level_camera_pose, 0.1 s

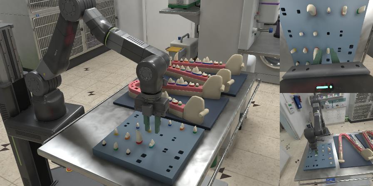R 19 543 792, 0 100 1, 90 1 -44, 27. Base. Camera 1494, -2 45 89, 100 5 0
R505636448500600501590501456027 B500500500

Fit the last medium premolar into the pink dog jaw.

R504638443500600500586500449027
